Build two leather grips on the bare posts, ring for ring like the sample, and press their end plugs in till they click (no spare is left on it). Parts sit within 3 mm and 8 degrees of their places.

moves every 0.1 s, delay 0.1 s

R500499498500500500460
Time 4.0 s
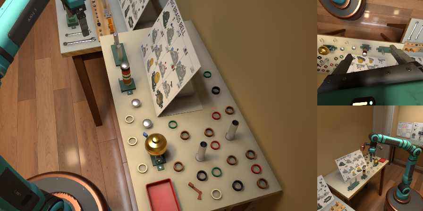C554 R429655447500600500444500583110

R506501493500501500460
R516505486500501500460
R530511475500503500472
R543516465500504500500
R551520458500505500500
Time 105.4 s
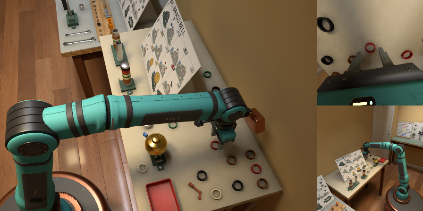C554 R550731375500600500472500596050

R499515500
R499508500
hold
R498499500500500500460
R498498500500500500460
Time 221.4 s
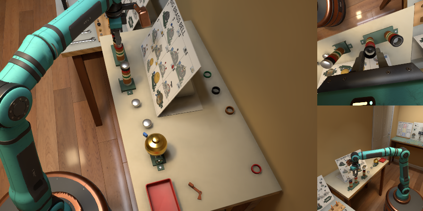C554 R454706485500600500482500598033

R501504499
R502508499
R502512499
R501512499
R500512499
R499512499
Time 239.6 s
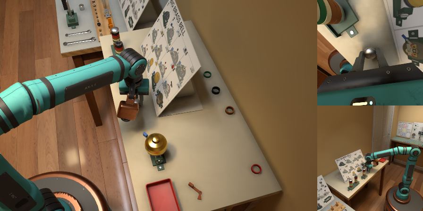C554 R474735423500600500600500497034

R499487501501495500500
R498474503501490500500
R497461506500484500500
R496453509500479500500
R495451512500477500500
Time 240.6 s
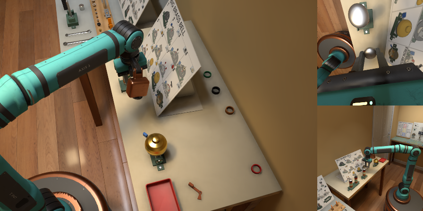C554 R472711429500600500592500538034

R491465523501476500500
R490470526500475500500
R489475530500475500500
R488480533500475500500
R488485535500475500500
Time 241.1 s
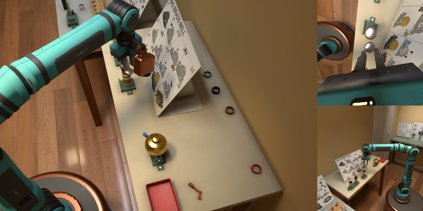C554 R469697440500600500572500569012

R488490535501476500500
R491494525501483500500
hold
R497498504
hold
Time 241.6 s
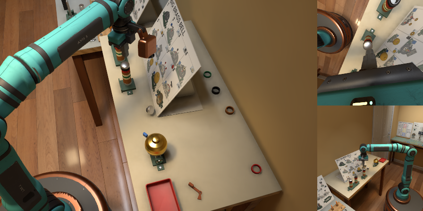C554 R465694450500600500553500585000

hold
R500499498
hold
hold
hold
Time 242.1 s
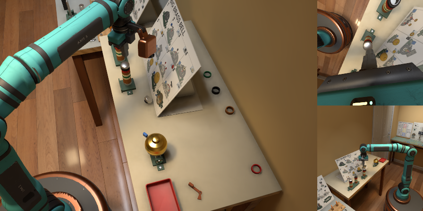C554 R465694450500600500553500585000

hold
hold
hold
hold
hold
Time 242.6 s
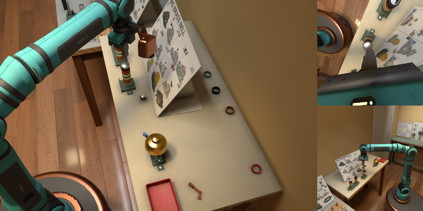C554 R465694450500600500553500585000

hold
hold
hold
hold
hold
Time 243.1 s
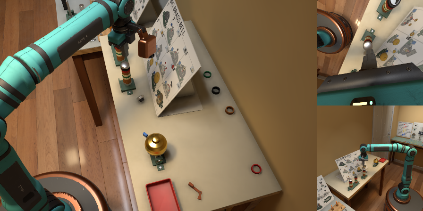C554 R465694450500600500553500585000

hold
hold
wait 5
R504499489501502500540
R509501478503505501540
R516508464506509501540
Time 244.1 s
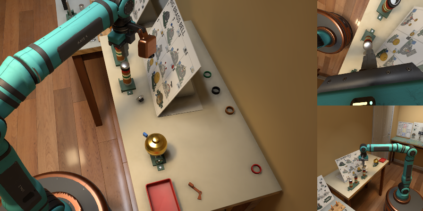C554 R465694450500600501553500585000

R520516455509513501540
R521528454511517501538
R520539458512519501500
R517549465513520501500
R514555472513520500500
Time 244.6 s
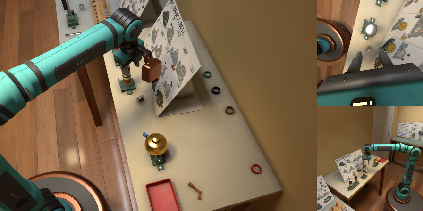C554 R472700436499599511565493576048

R511555479511518499500
R509550485509515498500
R506538491506511498500
R504526495504507499500
R501514498
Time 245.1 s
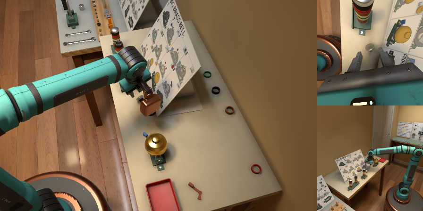C554 R477723427504596527582482554048

R500507499
hold
hold
hold
hold
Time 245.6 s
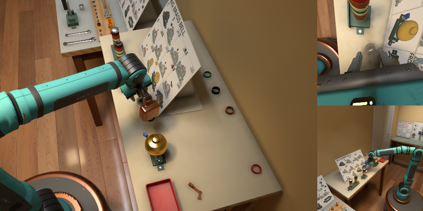C554 R478727426505596528583480551048

R500507502
R500516505
R500524507
R500524507
R499517505
R499509502
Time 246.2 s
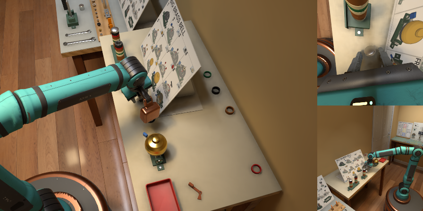C554 R478733428505596528583480552048

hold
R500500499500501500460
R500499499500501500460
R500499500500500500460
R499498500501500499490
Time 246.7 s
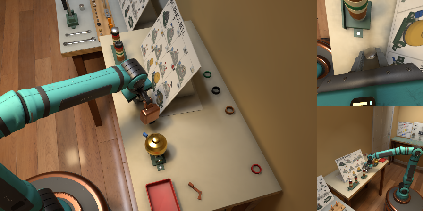C554 R478735429505596528584481551034

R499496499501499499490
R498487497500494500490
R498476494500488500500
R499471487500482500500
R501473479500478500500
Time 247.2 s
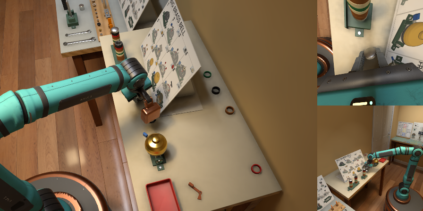C554 R478734428505596528582480553034

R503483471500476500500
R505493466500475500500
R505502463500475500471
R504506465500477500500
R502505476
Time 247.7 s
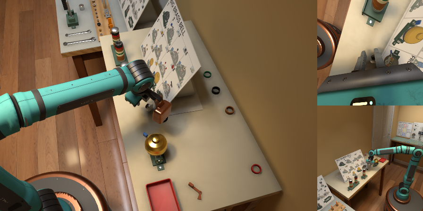C554 R479726418495596529559480578020

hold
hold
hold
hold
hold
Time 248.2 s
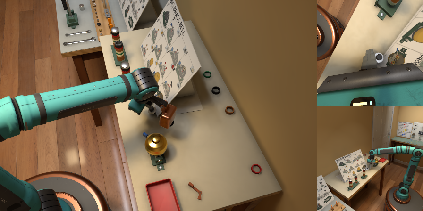C554 R479728412491596528549480585000

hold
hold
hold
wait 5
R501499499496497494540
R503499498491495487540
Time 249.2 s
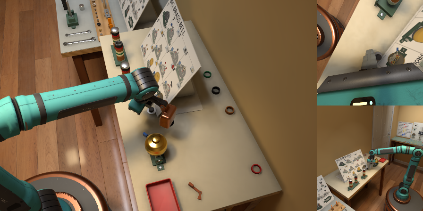C554 R480728412491596528549480585000

R505499498487493482540
R505499498486493480523
R506499498486493479500
R506499498486494479500
R506499498487494479500
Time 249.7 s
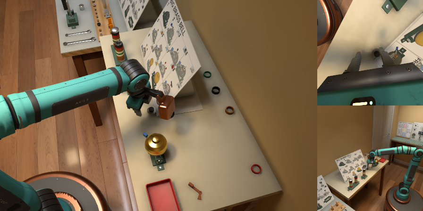C554 R482728411510599513538484591053

R505499498488494479500
R506498499490493480500
R506498500491492481500
R506499501492489482500
R506500502493486483500
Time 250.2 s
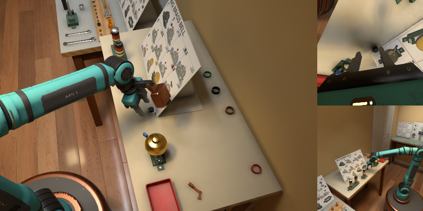C554 R484728411537593499526491596053

R505500503494484483500
R504500502495483483500
R504499502497484482500
R504499502498484482500
R504500503499484482500
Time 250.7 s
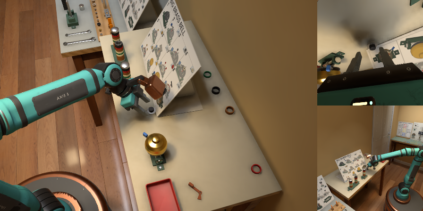C554 R486728412557582500504496600053

R504500503499484483500
R503500504500486485500
R502500503500489487500
R500499502501493492500
hold
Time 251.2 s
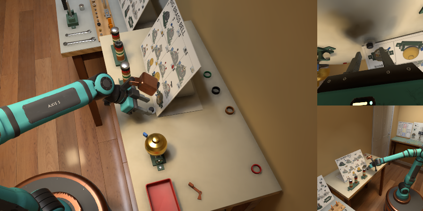C554 R488729413573567512484500599053

R499499500501498498500
hold
hold
R500499500500500500500
hold
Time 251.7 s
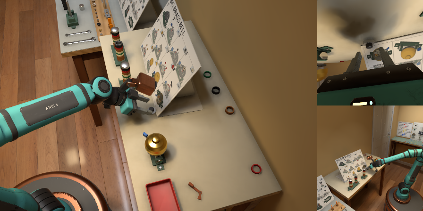C554 R488729413575564515480500598053

R500500500
R503506500
R507513501
R508519501
R507520501
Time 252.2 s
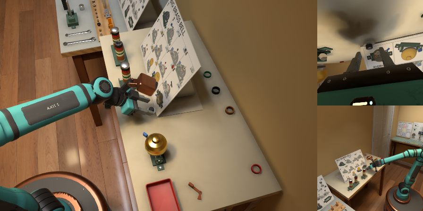C554 R489730414575564515480500598053

R504514500
hold
hold
R499500499500500500460
R499499499500500500460
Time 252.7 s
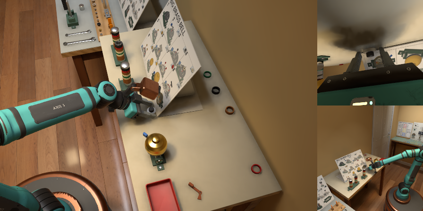C554 R491736414575564515480500598053

R499499499500500500460
R499499499500500500490
R499497499500500499490
R495490497501501497490
R491482493501502495500
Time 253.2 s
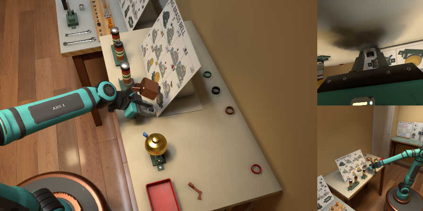C554 R491736414575564515480500598034

R483479484502504491500
R478482474502505489500
R473487467502506486500
R472491464502506486500
R475495468502505488500
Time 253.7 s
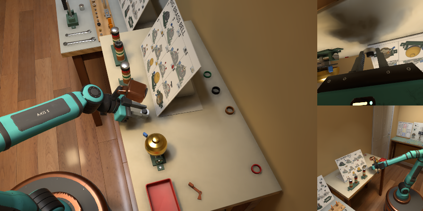C554 R484730406584553512486500599034

R479496473500504490500
R487498483492498493500
R493499491482492495500
R497499496469485496500
R499499499457480495500
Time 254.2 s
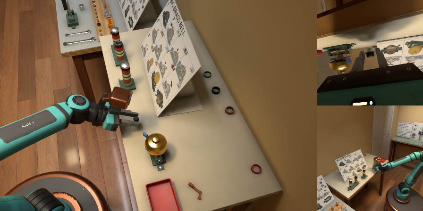C554 R477729398589544509485511598034

R499499499448474494500
R499499500441471494500
R499499499438469494500
R499499499436468493500
R500499499436468493500
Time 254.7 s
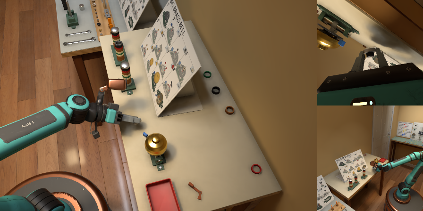C554 R477729398589544508459573554034

R500499499435468493500
R499499500435468493500
R499499500435468493500
R499499500435468493500
R499499499435468493500
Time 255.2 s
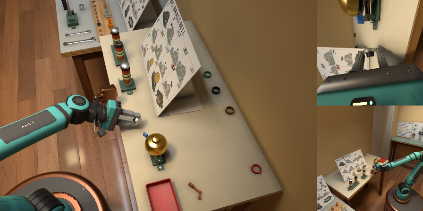C554 R477729398590544509464583458034

R499499499436469493500
R499498499438470494500
R500498500444473494500
R500500500453477495500
R499507500469485496500
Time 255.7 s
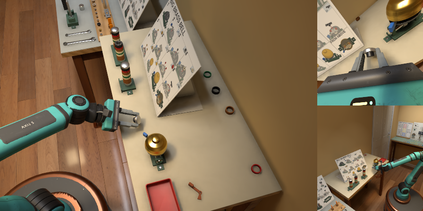C554 R477729398589544509499521402034

R498514499
R497517499
R498517499498499500500
R498511500
R499506500
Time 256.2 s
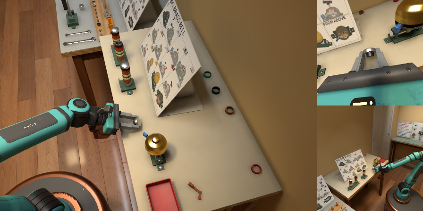C554 R477734398590544509509501400034

hold
hold
hold
R499499499500500500519
hold
hold
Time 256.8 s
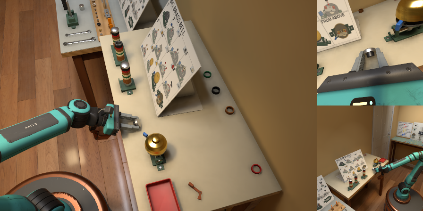C554 R477735398589544509509500400040

hold
R499499500500500501500
R499497500499500506500
R498495499498500512500
R497494499498500518500
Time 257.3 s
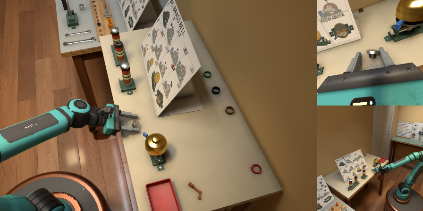C554 R477735398589545509509500400053

R497493499498500520500
R497493500498500522500
R498492500498500522500
R498492501498500523500
R499493500498500524500
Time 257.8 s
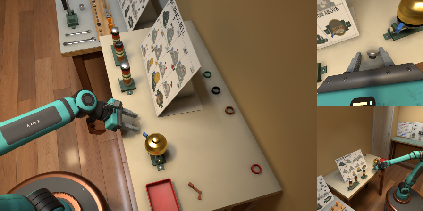C554 R476733397574567507509500400053

R499493500498500524500
R500494500497500524500
R500495500497500525500
R501495500497500525500
R501496501498500525500
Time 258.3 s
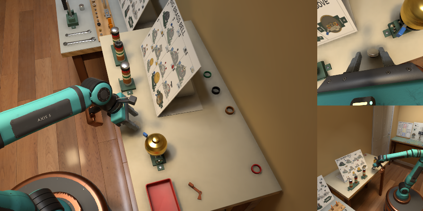C554 R476731397548588504509500400053

R502496501498500525500
R503497500498500525500
R504499500497500525500
R503500500497500525500
R503501500497500525500
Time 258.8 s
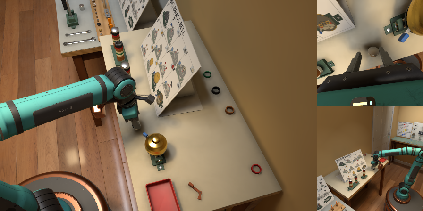C554 R477730398516599502509501400053

R503501500497500524500
R503502499497500524500
R503502499497500524500
R503501499497500523500
R502501500497500523500
